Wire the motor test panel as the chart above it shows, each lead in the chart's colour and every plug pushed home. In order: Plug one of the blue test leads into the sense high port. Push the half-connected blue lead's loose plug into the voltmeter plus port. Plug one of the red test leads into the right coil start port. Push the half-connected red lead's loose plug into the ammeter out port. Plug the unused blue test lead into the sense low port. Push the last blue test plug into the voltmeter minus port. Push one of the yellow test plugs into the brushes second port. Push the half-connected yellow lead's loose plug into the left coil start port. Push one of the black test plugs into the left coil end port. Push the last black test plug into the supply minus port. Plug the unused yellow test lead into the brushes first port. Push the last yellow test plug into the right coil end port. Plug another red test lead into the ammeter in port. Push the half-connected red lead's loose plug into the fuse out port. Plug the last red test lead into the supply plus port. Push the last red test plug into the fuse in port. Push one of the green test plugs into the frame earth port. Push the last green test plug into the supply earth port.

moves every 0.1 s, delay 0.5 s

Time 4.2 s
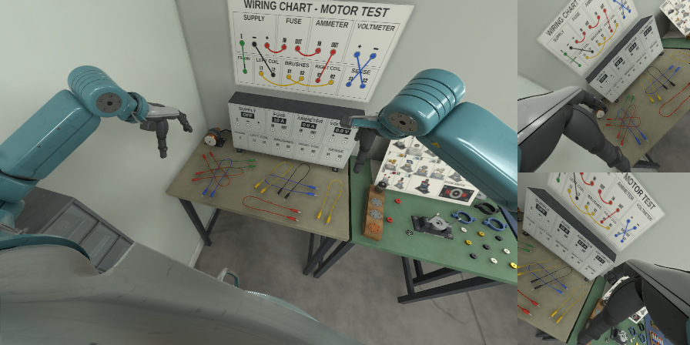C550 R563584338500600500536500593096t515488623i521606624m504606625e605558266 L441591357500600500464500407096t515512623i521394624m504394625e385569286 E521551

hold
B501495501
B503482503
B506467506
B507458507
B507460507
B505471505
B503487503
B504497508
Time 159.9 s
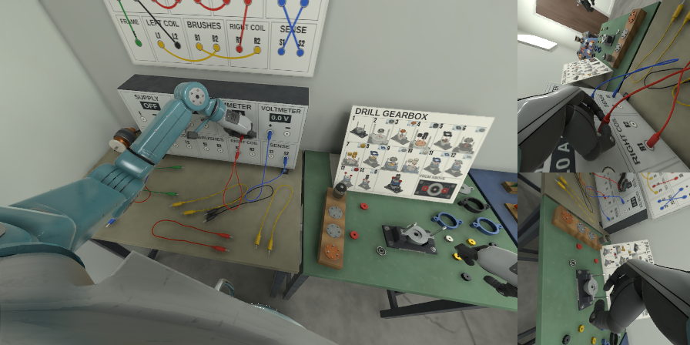C550 R618611277535592519453500588011t518528606i517566608m506543574e592600190 L487607380507589546401499517002t518466606i519442607m506455563e424583309 E521551

Lt500493497i501507496
Lt500492497i501508496
L500500503t501487494i502512493m500500501
L500500505500501500500t502479488i504519487
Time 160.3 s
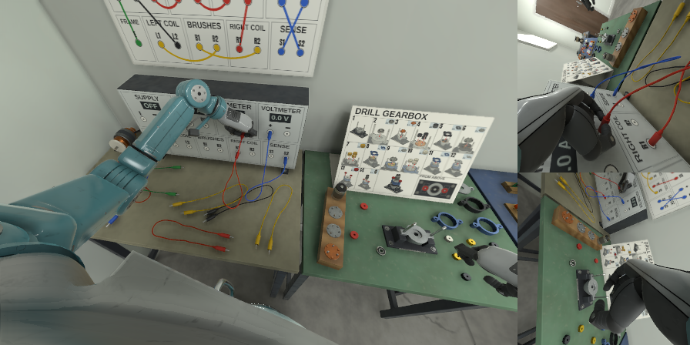C550 R618611277535592519453500588011t518528606i517566608m506543574e592600190 L487607382507589545401499517002t518466606i519442607m506455563e425582310 E521551

L500499507500503500500t502475483i504523482
L501499508500503500500t502475483i503523482
L501499508500503500500
L500498509501503500500m500500499
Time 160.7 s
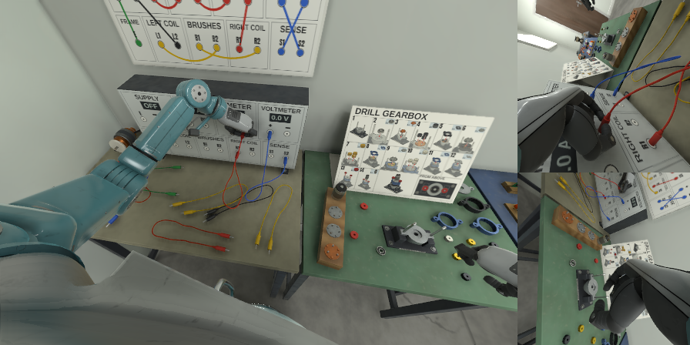C550 R618611277535592519453500588011t518528606i517566608m506543574e592600190 L487607382507589546401499517002t518466606i519443607m506455563e425582310 E521551

L499498511501502500500
L499498512501502499500
L499498514501502499500
L500498515501502500500
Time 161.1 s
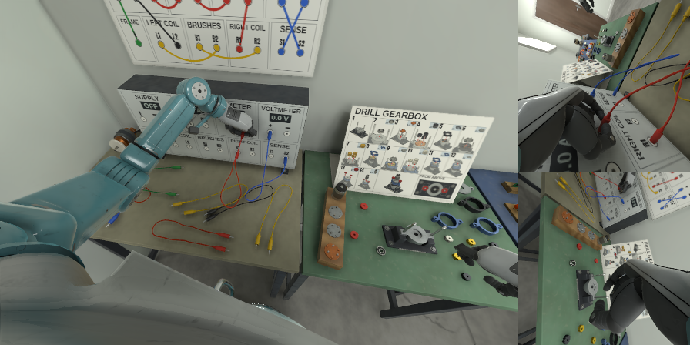C550 R618611277535592519453500588011t518528606i517566608m506543574e592600190 L488607383509589545402499521001t519465606i519443607m506455563e427581312 E521551

L500498513501502500500
L500498511
hold
hold
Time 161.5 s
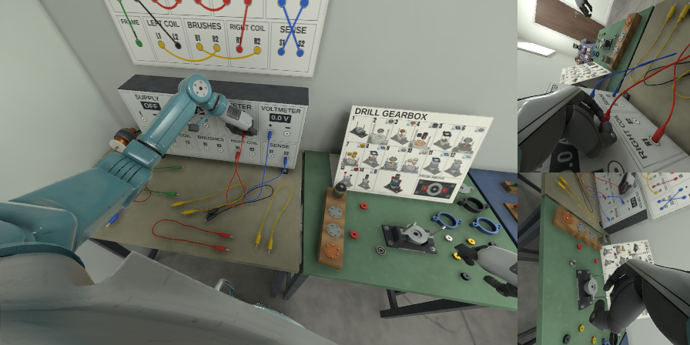C550 R618611277535592519453500588011t518528606i517566608m506543574e592600191 L488607385511589544403500526000t522463605i519442607m506455563e428579314 E521551

hold
hold
hold
hold
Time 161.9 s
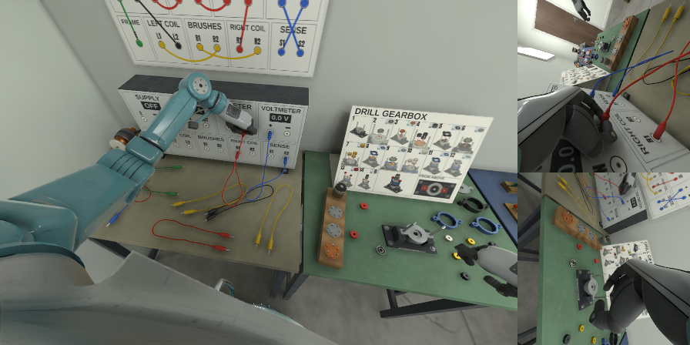C550 R618611277535592519453500588011t518528606i517566608m506543574e592600191 L488607386513589544404499529000t523463604i519442607m506455562e429578315 E521551

hold
hold
L500502502500500500500
hold
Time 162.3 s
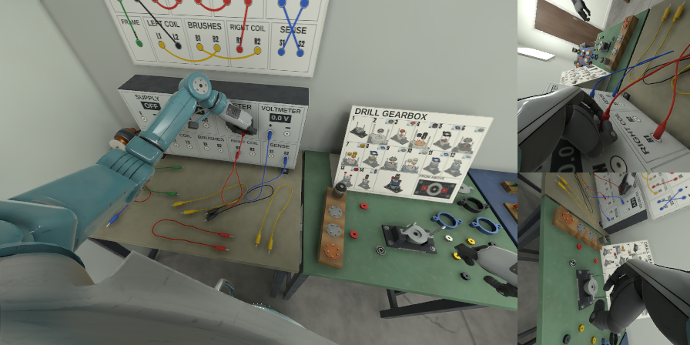C550 R618611277535592519453500588011t518528606i517566608m506543574e592600191 L488607386513589544404499529000t523463604i519442607m506455562e429578315 E521551

hold
hold
L500500501500500500500
hold
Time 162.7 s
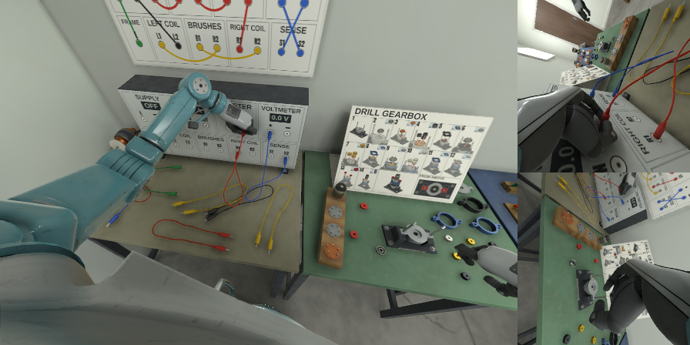C550 R618611277535592519453500588011t518528606i517566608m506543574e592600191 L488607386513589544404499529000t523463604i519442607m506455562e429579314 E521551

hold
hold
hold
L500500500
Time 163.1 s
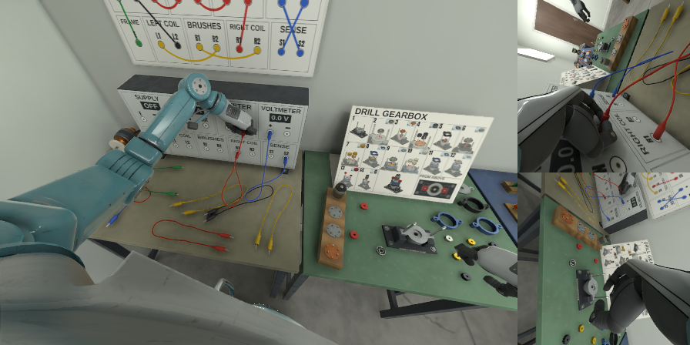C550 R618611277535592519453500588011t518528606i517566608m506543574e592600190 L488607386513589544404499529000t522463605i519442608m506455562e429579314 E521551

hold
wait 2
L500500503t499485491i503516490
L501498508500499500500t500497499i501503499
L501497512501498500500t500501500i499500500
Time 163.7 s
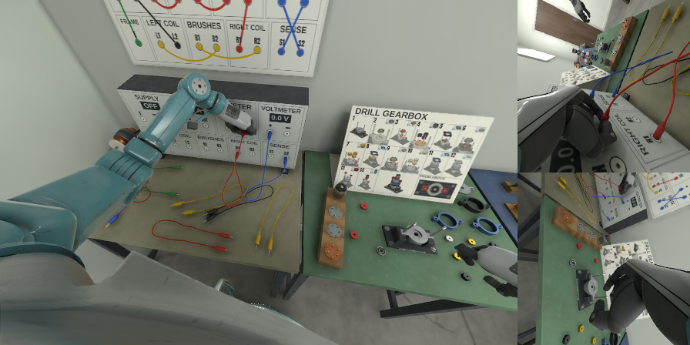C550 R618611277535592519453500588011t518528606i517566608m506543574e592600190 L488607385513589544404499529000t522463605i518442608m506455562e428579313 E521551

Lt499502500i499499500
L500500507500499500500t499502500i500499499
Lt499502500i500498500
Lt498507502i499494500m501501503
Lt496509502i499494499m501501508
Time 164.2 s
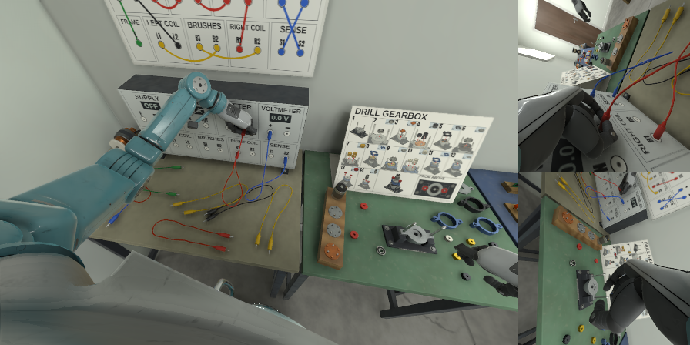C550 R618611277535592519453500588011t518528606i517566608m506543574e592600191 L488606387513589544404499529001t523464605i519441608m506455562e430578315 E521551

Lt494508502i499496499m501500508
Lt493506500i500499500m501500508
Lt492505500m500499507
Lt492505500m500499508
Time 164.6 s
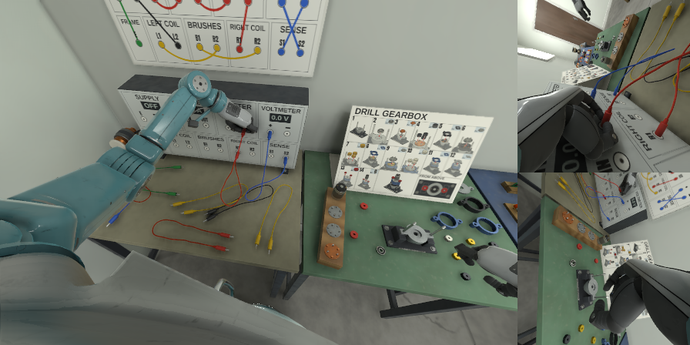C550 R618611277535592519453500588011t518528606i517566608m506543574e592600191 L488606387513588545404499529006t522467605i518438608m506456563e430578315 E521551

L500500508t492504500m500498508
L500499508t491504500m500497508
L500498507t491503500m499497507
L500496505
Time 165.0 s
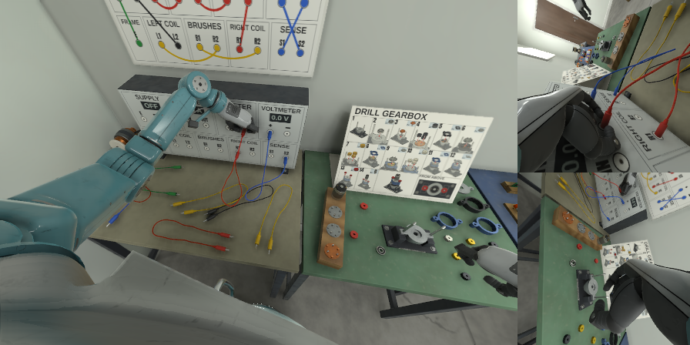C550 R618611277535592519453500588011t518528606i517566608m506543574e592600191 L488606387513589545404499528012t521473606i517434608m507458571e429578315 E521551

L498493498500500500500
L496488484501501500500t492502500
L494485469502501500500m500499499
L490485455503499499500t501498500m500500497
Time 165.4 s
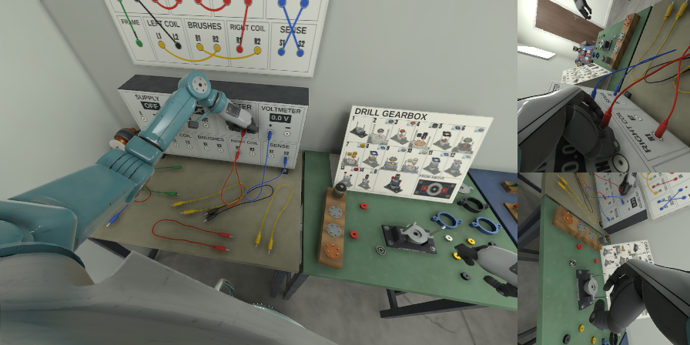C550 R618611277535592519453500588011t518528606i517566608m506543574e592600191 L488606387512588545404500527013t519473605i517434608m507456576e429578314 E521551

L485488453504494498500t505497500m500501496
L477496461503486498500t506497501
L470503472502478499500m500501498
L463509482500472500500m500501498e473511462
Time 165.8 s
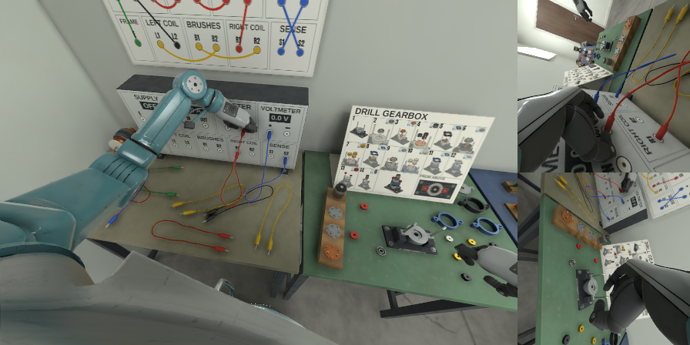C550 R618611277535592519453500588011t518528606i517566608m506543574e592599190 L486602379513587547404499527016t511475605i518434608m506455580e423581310 E521551

L459513487500469500500e481513462
L458515489500467500500e487513462
L458514490500467500500e493513464
L458514490499467500500e499514466
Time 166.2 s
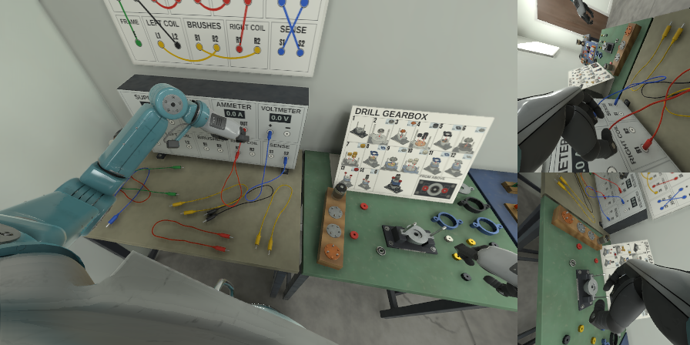C550 R618611277535592519453500588011t518528606i517566608m506543574e592600190 L477599363504584553400500508013t517472606i518434608m506456576e407586295 E521551

L458514489499466500500e504516468
L458514489500466500500e508516471
L457515489500467500500e511515474
L457515489499467501500
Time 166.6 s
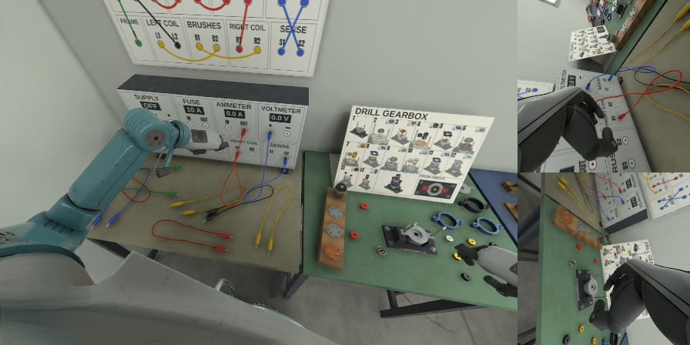C550 R618611277535592519453500588011t518528606i517566608m506543574e592600190 L458605358480584550408501462012t517472606i518434608m506456575e401591279 E521551

L458514489499466501500
L458515489499466500500
L458515489500467500500
L459515489499467501500
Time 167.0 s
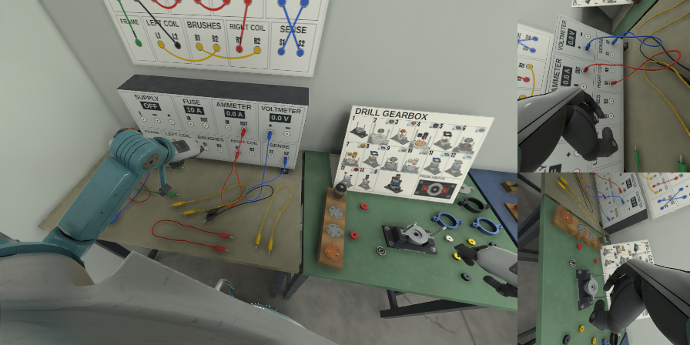C550 R618611277535592519453500588011t518528606i517566608m506543574e592600190 L439610353460585534437502423012t517472606i518434608m506456574e403597266 E521551

L459515489499467501500
L459515489499467500500
L458515489500467500500
L458515490500467500500
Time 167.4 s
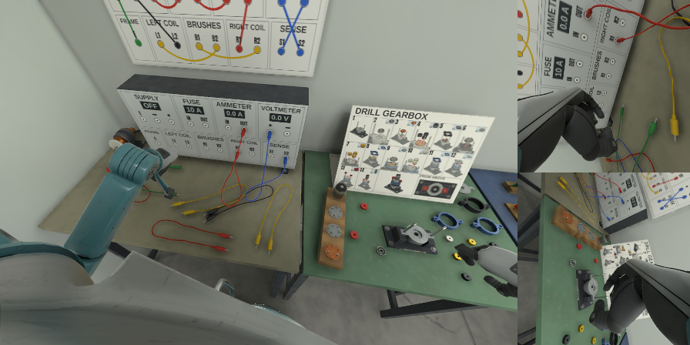C550 R618611277535592519453500588011t518528606i517566608m506543574e592599190 L420616347449585511481501402012t517472606i518434608m506456574e409602259 E521551

L459515490499467500500
L459515490499467500500
L459515489499467500500
L459515489499467500500
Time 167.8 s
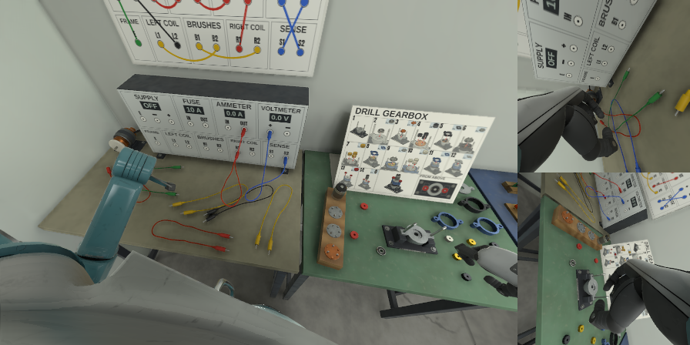C550 R618611277535592519453500588011t518528606i517566608m506543574e592599190 L402622341450585486529501404012t517472606i518434608m506456574e415605259 E521551

L459515490500467500500
L460516490500468499500e495491527
L465518490500472499500
L472521490500478500500
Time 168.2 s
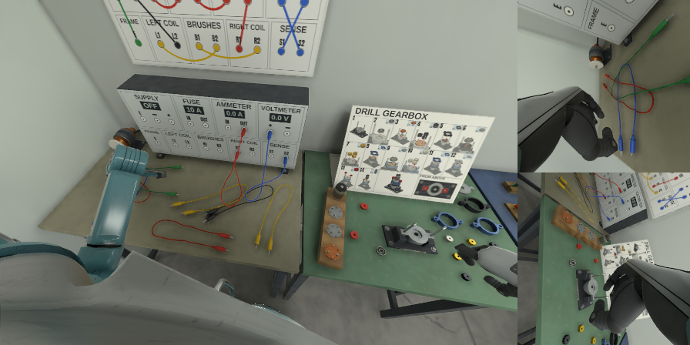C550 R618611277535592519453500588011t518528606i517566608m506543574e592599190 L385628335463585463571500429012t517472606i518434608m506456574e419606265 E521551

L482523491500486500500
L491520493500493500500
L497514495
L500508498
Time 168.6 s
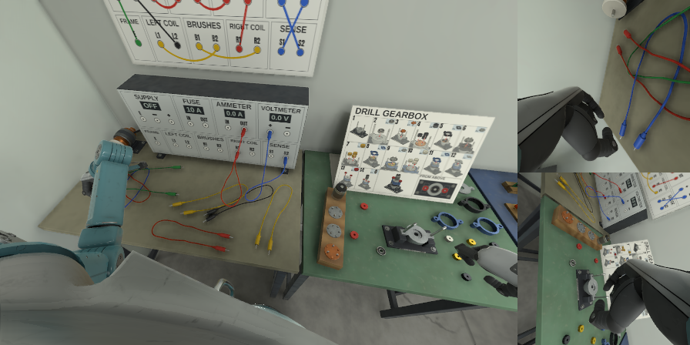C550 R618611277535592519453500588011t518528606i517566608m506543574e592599190 L369635329484585450595500469012t517472606i518434608m506456574e418603276 E521551

hold
hold
hold
hold
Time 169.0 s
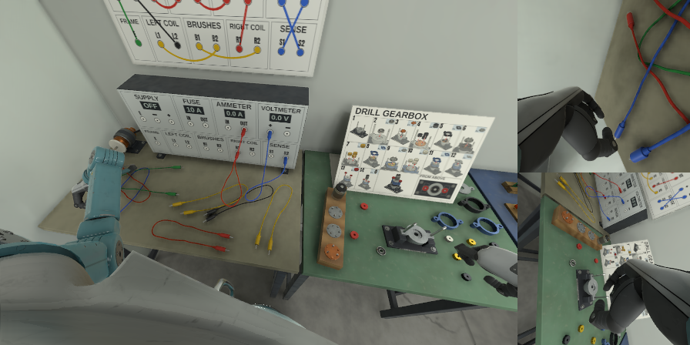C550 R618611277535592519453500588011t518528606i517566608m506543574e592600190 L364643326491585448598500482012t517472606i518434608m506456574e418602278 E521551

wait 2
L499507494499498500500
L497514490499497500500
L497516491
L499514494500499500500
L500511497
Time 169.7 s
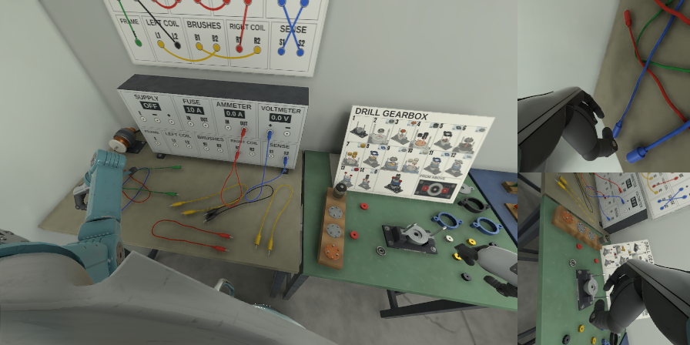C550 R618611277535592519453500588011t518528606i517566608m506543574e592599190 L364644326491585449598500482012t517472606i518434608m506456574e418602278 E521551

L500508498
L500505499
L500504499
hold
